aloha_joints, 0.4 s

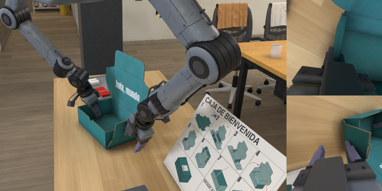R joints 14 50 -87 100 -12 -19 -73, 181 -124 75, 8 50 -86, 12 85 51, 66. L joints -3 42 -66 90 9 -40 59, 256 220 24, 36 -5 -93, -14 -99 0, 14. Torso joints 674. Base. Camera -457 -859 706, 62 66 -42, 74 -68 2
[-0.057, 0.733, -1.152, 1.577, 0.154, -0.704, 1.027, 0.14, 0.243, 0.866, -1.515, 1.740, -0.201, -0.339, -1.273, 0.70, 0.674, 0.000, 0.000, 0.000]

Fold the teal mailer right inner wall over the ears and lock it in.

[-0.055, 0.725, -1.155, 1.564, 0.163, -0.692, 1.023, 0.10, 0.243, 0.777, -1.500, 1.715, -0.190, -0.292, -1.270, 0.70, 0.674, 0.000, 0.000, 0.000]
